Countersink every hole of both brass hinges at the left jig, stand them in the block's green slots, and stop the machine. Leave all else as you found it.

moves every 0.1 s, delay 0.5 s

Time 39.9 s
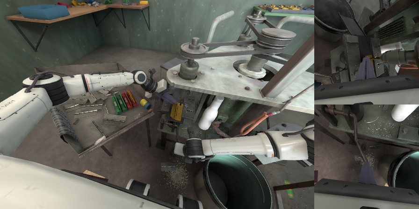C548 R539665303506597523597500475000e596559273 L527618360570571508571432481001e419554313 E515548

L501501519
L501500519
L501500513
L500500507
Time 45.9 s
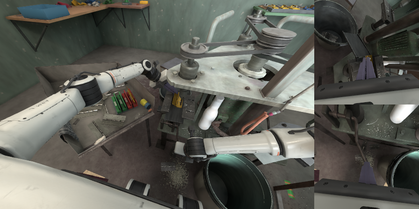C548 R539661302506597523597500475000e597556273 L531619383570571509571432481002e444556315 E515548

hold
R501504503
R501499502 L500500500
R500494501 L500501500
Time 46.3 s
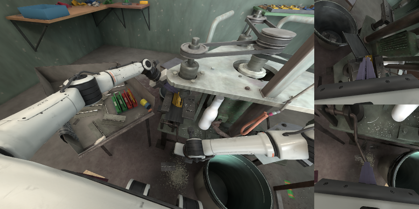C548 R539665303506597523597500475000e596559273 L531618383570571509571432481002e444556315 E515548

R500491501 L500502500
R500491501 L499503499
R500489501 L498502492
R500486500 L496500482e471496500
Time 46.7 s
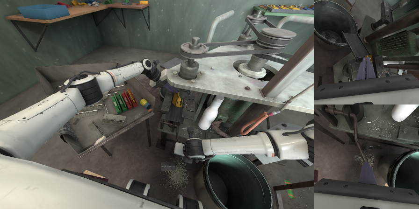C548 R539665302506597523597500475000e596559273 L531618383570571508571432481002e444556315 E515548

R500480501 L492500470
R501476502 L489500461
R501474503 L489500457
R501476504 L490499457
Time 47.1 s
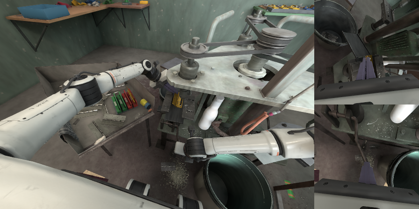C548 R539661302506597523597500475000e597557273 L531619382570571509571432481002e444556315 E515548

R501486503 L492499464
L494499475e484492497
R500498501 L498499487e493494499
hold
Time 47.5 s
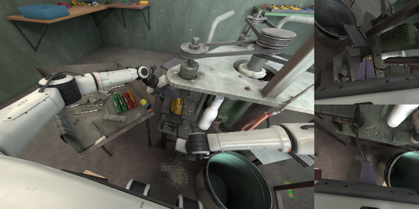C548 R539651302506597523597500475000e599551273 L527619369570571510571432482002e428555314 E515548

L500500499
hold
hold
hold
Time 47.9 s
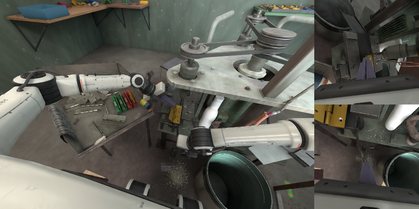C548 R539646303506597523597500475000e601547273 L524619355570571509571432481002e415552312 E515548

hold
hold
hold
R501492500500500501540 L498500491
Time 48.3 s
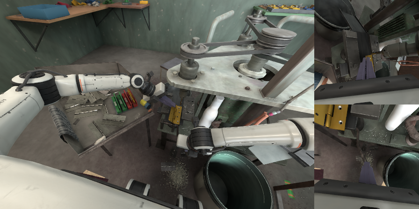C548 R539646303506597523597500475000e601547273 L524619355570571509571432481002e415552311 E515548

R502482499501500503540 L495499481
R504469499501501504540 L492496468502502500500
R505459499501502506540 L491493458504504499500
R506451499501502507540e524470482 L494486454507507498500
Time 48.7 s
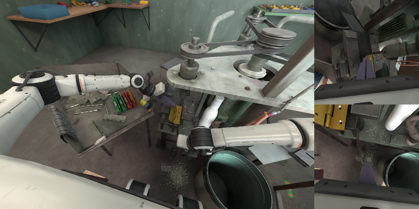C548 R539646303506597523597500475000e601547273 L524619355570571509571432481002e415552311 E515548

R505448499501501508539 L498479457510511497500
R501447501501501509500 L499481467509510497500
R494450503502502510500 L500487478506507498500e491492496
R478460510502503513500 L501493489503504499500e497494499
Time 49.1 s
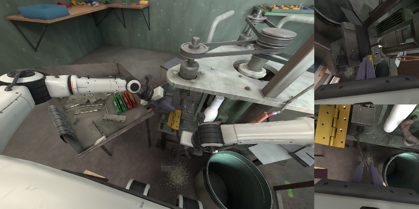C548 R540638303503597524597504474022e605542271 L522618347570571509571433480002e410550310 E515548

R464473517502503515500 L500497496
R460492519502503513500 L500500500499501500500
R464508518502502510500
R473517515502501506500
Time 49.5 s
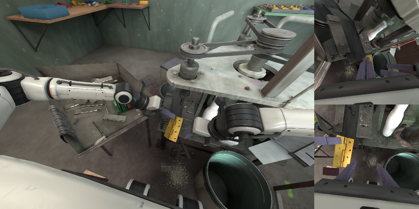C548 R541613303489596527594518472080e616530261 L520611328574567509564434461002e400547306 E515548

R483521512501500503500
R490521509e491510509
R494517506
R497509503
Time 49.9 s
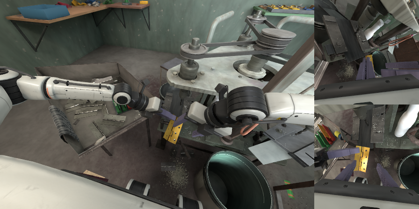C548 R527605310473591530588537469080e615529262 L521610327574566508563435458002e400545305 E515548

hold
hold
hold
hold
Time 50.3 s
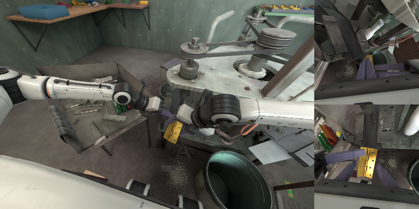C548 R520613315469590531586541469080e610535267 L521610327574567508563435458002e400545305 E515548

hold
hold
hold
hold
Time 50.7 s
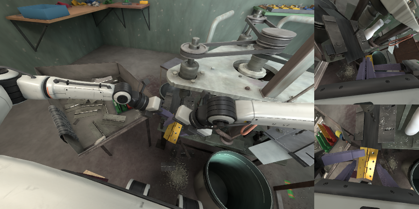C548 R519614315469590532586541469080e609536268 L521610327574566508563434458002e400545305 E515548

hold
hold
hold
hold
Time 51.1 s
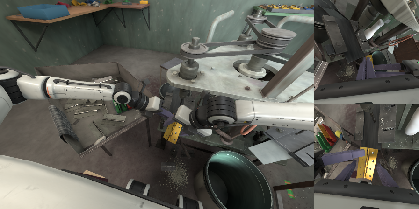C548 R519614315469590532586541469080e609536268 L521610327574566508563434458002e400545305 E515548

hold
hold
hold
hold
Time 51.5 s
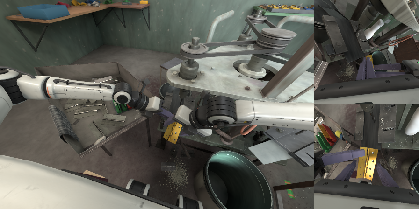C548 R519614315469590532586541469080e609536268 L521610327574566508563434458002e400545305 E515548

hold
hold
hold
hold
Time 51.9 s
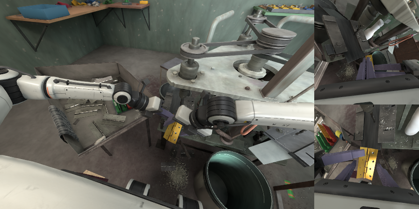C548 R519614315469590532586541469080e609536268 L521610327574566508563434458002e400545305 E515548

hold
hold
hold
R500500500500500500497
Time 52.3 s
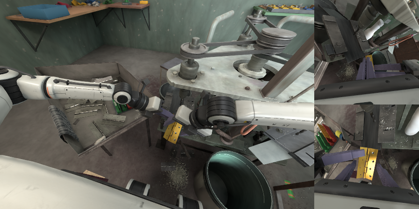C548 R519614315469590532586541469080e609536268 L521610327574566508563434458002e400545305 E515548

hold
hold
hold
R500500500500501500497
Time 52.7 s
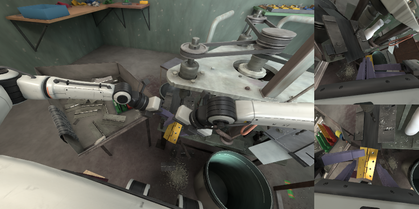C548 R519614315469590532586541469080e609536268 L521610327574566508563434458002e400545305 E515548

hold
R500500500500500500497
hold
R500500500500500500497
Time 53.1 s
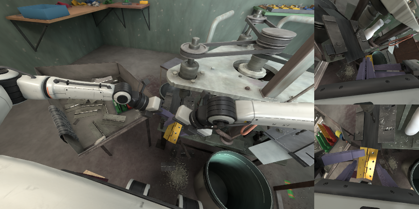C548 R519614315469590532586541469077e609536268 L521610327574566508563434458002e400545305 E515548

hold
R500500500500500500497
hold
R500500500500500500497
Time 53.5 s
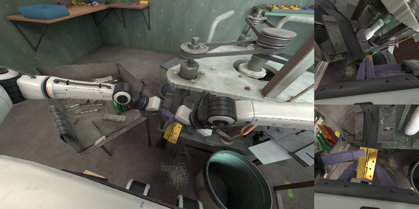C548 R519614315469590532586541468071e609536268 L521610327574566508563434458002e400545305 E515548

hold
R501501500500500500497
hold
R500500500500500500497
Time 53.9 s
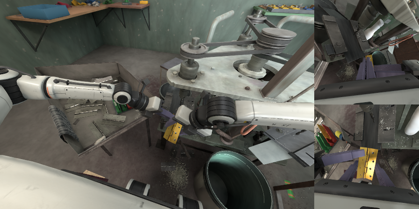C548 R519614315469590532586541468065e609536268 L521610327574566508563434458002e400545305 E515548

R500500500 L499499499500500500500
R500500500500500500497
hold
hold
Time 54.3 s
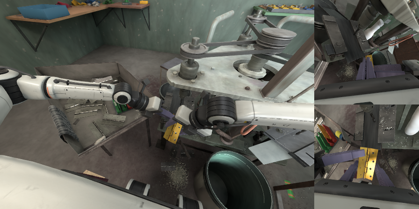C548 R519614315469590532586541468063e609536268 L521610327574566508563434458002e400545305 E515548

L500500500500500500515
hold
hold
hold
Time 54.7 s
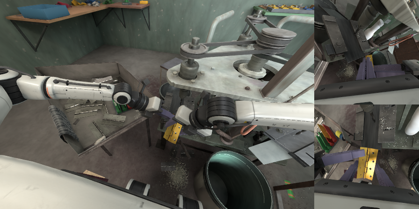C548 R519614315469589532586541469063e609536268 L521610327574566508563435458002e400545305 E515548

hold
L496495501
L489488502
R500499500498505502500 L483478503
